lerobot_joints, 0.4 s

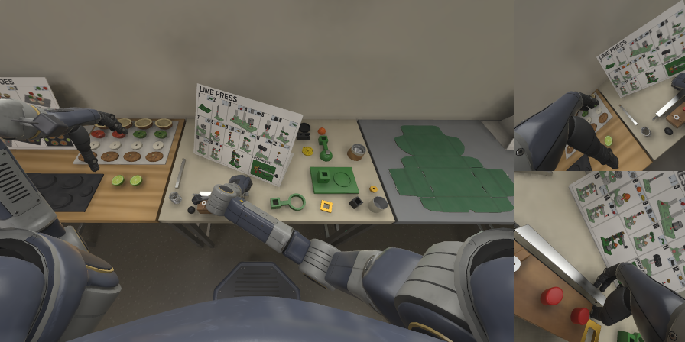R joints -39 21 -21 73 -32 -84 55, 422 59 18, 0 -26 -97, 100 0 0, 33, tips 15 23 124, 24 71 125, 6 71 125, -10 40 66, -21 39 59. L joints 66 51 -28 115 58 -116 -4, 399 366 336, 0 0 -100, -99 17 0, 96, tips 15 12 123, 21 -106 124, 4 -106 125, -13 -107 122, -28 -104 102. Torso joints 674. Base. Head 0 58. Camera 102 2 701, 53 0 -85, 0 -100 0
{"right_j1.pos": -39.0, "right_j2.pos": 20.8, "right_j3.pos": -20.5, "right_j4.pos": 73.3, "right_j5.pos": -31.5, "right_j6.pos": -84.4, "right_j7.pos": 54.8, "right_grip.pos": 34, "right_thumb_x.pos": 15.1, "right_thumb_y.pos": 23.2, "right_thumb_z.pos": 124.4, "right_index_x.pos": 23.8, "right_index_y.pos": 71.0, "right_index_z.pos": 125.2, "right_middle_x.pos": 6.4, "right_middle_y.pos": 70.6, "right_middle_z.pos": 125.1, "right_ring_x.pos": -9.7, "right_ring_y.pos": 40.2, "right_ring_z.pos": 66.4, "right_little_x.pos": -21.1, "right_little_y.pos": 38.9, "right_little_z.pos": 59.4, "left_j1.pos": 66.4, "left_j2.pos": 51.2, "left_j3.pos": -28.1, "left_j4.pos": 114.8, "left_j5.pos": 58.5, "left_j6.pos": -115.8, "left_j7.pos": -4.0, "left_grip.pos": 100, "left_thumb_x.pos": 15.0, "left_thumb_y.pos": 12.0, "left_thumb_z.pos": 123.1, "left_index_x.pos": 21.1, "left_index_y.pos": -105.7, "left_index_z.pos": 124.2, "left_middle_x.pos": 4.0, "left_middle_y.pos": -106.2, "left_middle_z.pos": 125.3, "left_ring_x.pos": -12.5, "left_ring_y.pos": -106.9, "left_ring_z.pos": 121.5, "left_little_x.pos": -28.2, "left_little_y.pos": -104.4, "left_little_z.pos": 102.2, "t1.pos": 674.4, "forward.pos": 0.0, "left.pos": 0.0, "turn_left.pos": 0.0, "pan.pos": 0.0, "tilt.pos": 57.9}

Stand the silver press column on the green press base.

{"right_j1.pos": -39.0, "right_j2.pos": 20.8, "right_j3.pos": -20.5, "right_j4.pos": 73.3, "right_j5.pos": -31.5, "right_j6.pos": -84.4, "right_j7.pos": 54.8, "right_grip.pos": 20, "right_thumb_x.pos": 15.2, "right_thumb_y.pos": 30.1, "right_thumb_z.pos": 124.4, "right_index_x.pos": 23.8, "right_index_y.pos": 64.3, "right_index_z.pos": 125.1, "right_middle_x.pos": 6.4, "right_middle_y.pos": 62.4, "right_middle_z.pos": 125.1, "right_ring_x.pos": -9.8, "right_ring_y.pos": 41.0, "right_ring_z.pos": 66.0, "right_little_x.pos": -20.8, "right_little_y.pos": 38.9, "right_little_z.pos": 59.3, "left_j1.pos": 66.4, "left_j2.pos": 51.2, "left_j3.pos": -28.1, "left_j4.pos": 114.8, "left_j5.pos": 58.5, "left_j6.pos": -115.8, "left_j7.pos": -4.0, "left_grip.pos": 100, "left_thumb_x.pos": 15.0, "left_thumb_y.pos": 12.0, "left_thumb_z.pos": 123.1, "left_index_x.pos": 21.1, "left_index_y.pos": -105.7, "left_index_z.pos": 124.2, "left_middle_x.pos": 4.0, "left_middle_y.pos": -106.2, "left_middle_z.pos": 125.3, "left_ring_x.pos": -12.6, "left_ring_y.pos": -106.9, "left_ring_z.pos": 121.5, "left_little_x.pos": -28.2, "left_little_y.pos": -104.4, "left_little_z.pos": 102.2, "t1.pos": 674.4, "forward.pos": 0.0, "left.pos": 0.0, "turn_left.pos": 0.0, "pan.pos": 0.0, "tilt.pos": 57.9}
